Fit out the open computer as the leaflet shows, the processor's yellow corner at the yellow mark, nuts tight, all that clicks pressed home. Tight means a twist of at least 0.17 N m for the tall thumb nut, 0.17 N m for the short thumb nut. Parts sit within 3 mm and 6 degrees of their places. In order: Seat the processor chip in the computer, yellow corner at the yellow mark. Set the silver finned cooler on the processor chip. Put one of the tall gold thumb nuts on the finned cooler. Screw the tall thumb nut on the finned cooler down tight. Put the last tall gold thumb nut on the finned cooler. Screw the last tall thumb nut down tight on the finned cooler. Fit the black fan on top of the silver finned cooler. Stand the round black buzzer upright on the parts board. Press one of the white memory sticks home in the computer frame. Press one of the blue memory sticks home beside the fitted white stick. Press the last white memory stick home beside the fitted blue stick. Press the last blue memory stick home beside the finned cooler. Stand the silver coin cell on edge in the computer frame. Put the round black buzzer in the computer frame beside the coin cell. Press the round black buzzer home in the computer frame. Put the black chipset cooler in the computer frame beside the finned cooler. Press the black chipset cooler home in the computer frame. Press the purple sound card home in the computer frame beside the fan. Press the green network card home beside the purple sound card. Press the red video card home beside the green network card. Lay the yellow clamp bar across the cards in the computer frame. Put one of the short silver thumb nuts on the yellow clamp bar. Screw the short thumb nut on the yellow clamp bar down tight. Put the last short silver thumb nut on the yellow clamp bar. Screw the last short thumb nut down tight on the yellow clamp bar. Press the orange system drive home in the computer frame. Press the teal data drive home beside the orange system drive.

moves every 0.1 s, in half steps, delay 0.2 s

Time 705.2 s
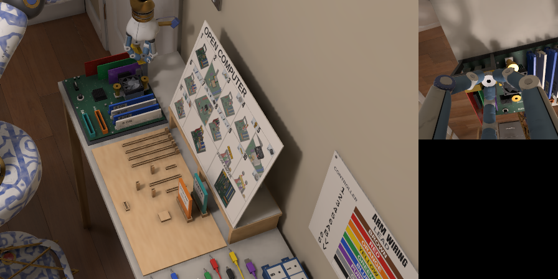C552 R474851599500600499467499406015t500485645i515507646m488510646e409768556

R502496499502504499500
R502496499502508499500
R503496497500508500500i460484465m534474465
R503496497500508500500
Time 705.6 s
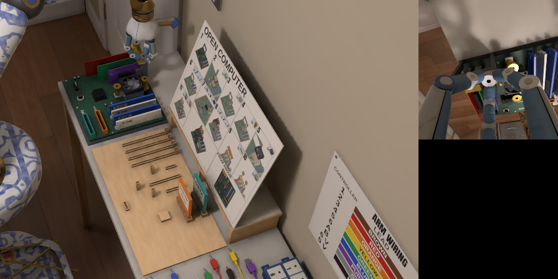C552 R474851599501600499465500406015t500485645i515507646m488509646e409767556

R503496497500510500500
R502496499500510500500
R502496499500508500500
R502496499500508500500
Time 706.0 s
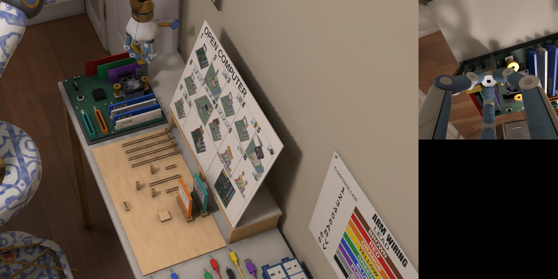C552 R474851599500600499460499408015t500485645i514508646m487508646e409768556

R503496497500510500500
R503496497500510500500
hold
hold
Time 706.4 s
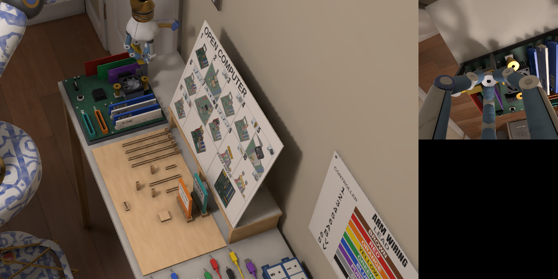C552 R474851599500600499455499411015t500485645i514508646m487508646e409768556

R502496499502504499500
hold
R502496499500504500500
Ri459485465m534473465
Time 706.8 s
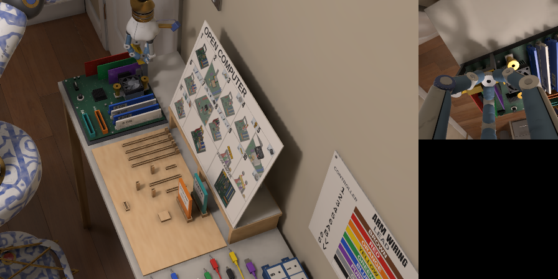C552 R474851599501600500453500412015t500485645i514507646m487509646e408768556

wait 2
Rt500516492i477490486m521485486
Rt500501500i500499500m501500500
Rt500499500i501500500m499500500
R500498497t500498500i501501500m499500500
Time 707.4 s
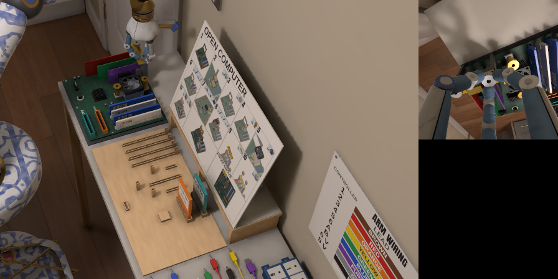C552 R475851599500600499452500412017t500485646i515507646m487510647e409768556

Rt500498499i501501499m499499499
Rt500498499i502502499m499500499
Rt500498499i502502500m499500499
R500500500m499500499
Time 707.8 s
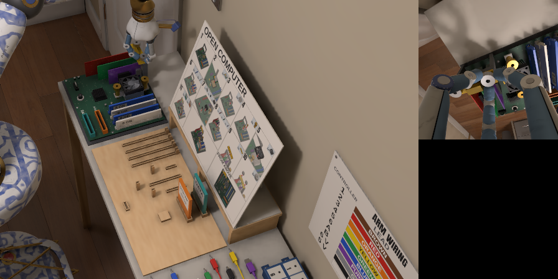C552 R475851599500600499452500412022t500481646i517508646m484511647e408768556

Rt500501500
Rt500501500
hold
Rt500499500m498501500
Rt500498501i501501500
hold
Rt500498501m499500500
R500500500m499499501
hold
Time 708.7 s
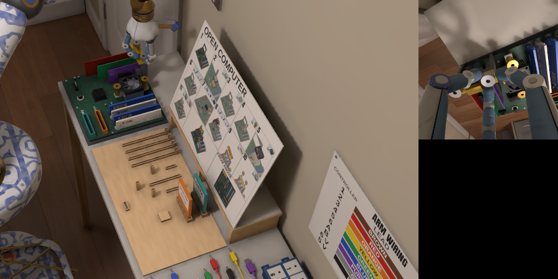C552 R475851599500600499452500412027t500479646i519511646m481511646e409768556

hold
R500484500
R500472500500496500500
R499478498500476500500
R499492498500452500500
R500498500500422500500
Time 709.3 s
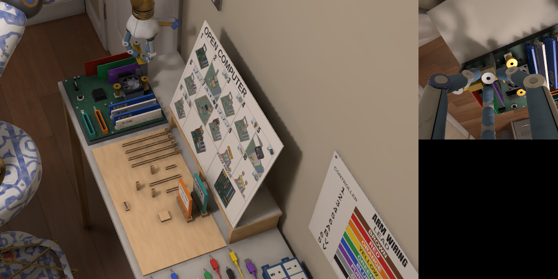C552 R475848599501600499455500411028t500479646i519511646m481511647e408766555

R500498500500404500500
R500498500500412500500
R500500500500436500500
R500510500500466500500
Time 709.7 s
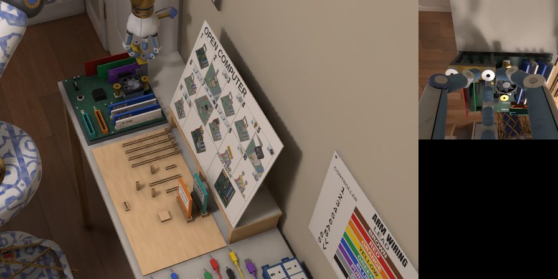C552 R475847599501600499511499401028t500479646i519511646m481511647e411764553

R500520500500488500500
R500520500
R500512500t500502500i498499500m503498499
R499506498t500504500i496498500m505497499
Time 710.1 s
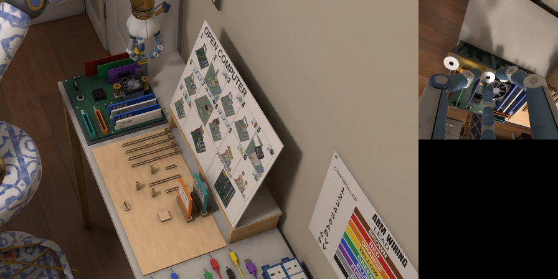C552 R475850599500600499533499406028t500479646i519511646m481511647e412765553

hold
R500498500t500504500i496498500m504498500
Rt500504500i498499500m504498500
Rt500506497i492495496m508496496
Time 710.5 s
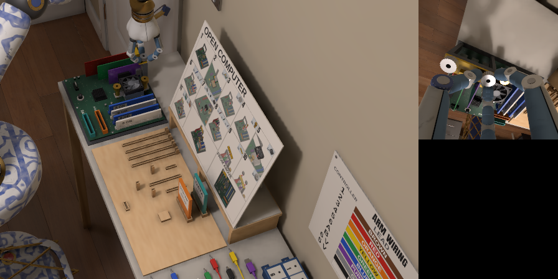C552 R474851599500600499533499406020t500482647i516509647m485509646e412765553

Rt500519490i476486484m524487484
Rt500523486i471483478m529484478
hold
R500498500i472484479
Rt500522487m528484479
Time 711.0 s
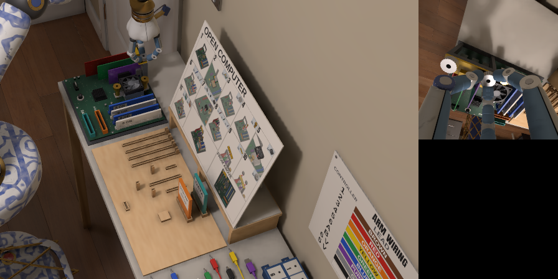C552 R474851599500600499533499406016t500485646i514508646m487508646e412765553

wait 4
R500496500
hold
hold
R502496499500516500500e492504507
R502496499500534500500
R502496499500542500500t500523486i470484477m529483476
R502496499500540500500m529481476
R502496499500526500500t500526483i465484472m531478472
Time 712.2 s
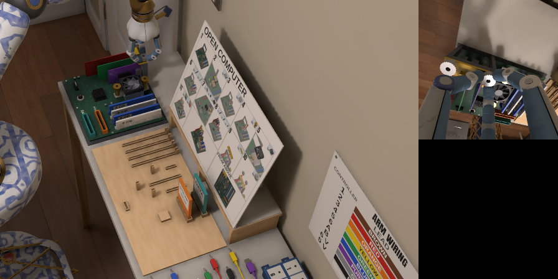C552 R474851599500600499518499402016t500485645i515506646m488509646e410766554

Rt500529480i462483468m532476468
Rt500530479i460483466m533474466
hold
Ri460484466m532473466
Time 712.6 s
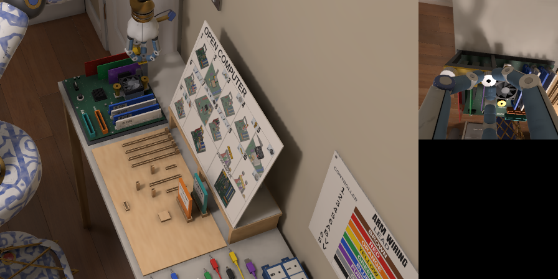C552 R474851599500600499503499400015t500485645i515506645m489510645e410766555

hold
R502496499
hold
Ri460485466m532472466
R502496499500502500500
hold
hold
R502496499500506500500i459486465m532472465
R502496499500512500500
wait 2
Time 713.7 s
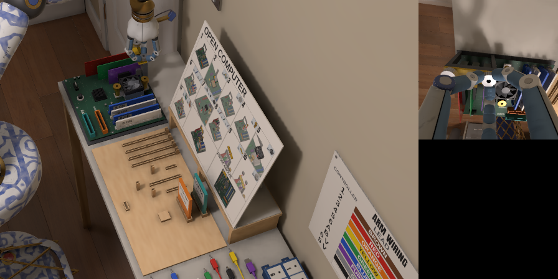C552 R474851599500600499500499400015t500485645i515506645m488510645e410766555

R502496499500502500500t501529480i458487466m531471465
R502496499500504500500
hold
hold
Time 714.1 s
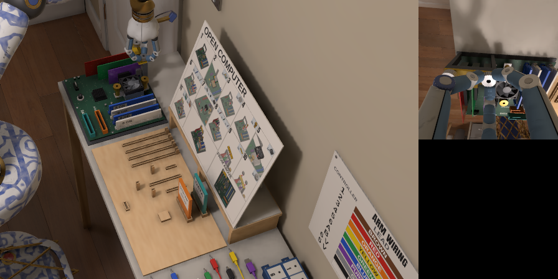C552 R474851599500600499497499400015t500485645i515506645m488510645e410767555

Rt501529480i458488466m531470465
R502496499502504499500
hold
hold
Rt501529480i458489466m531469465
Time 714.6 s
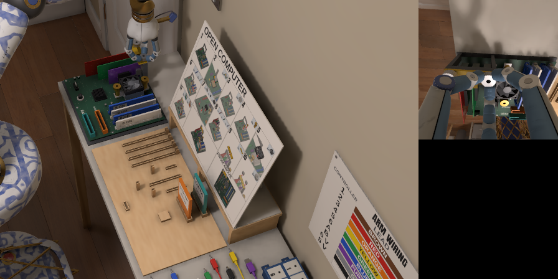C552 R475851599501600500496500400015t500485645i515506645m488510645e410766555

R502496499500504500500
hold
hold
R500496500500512500500
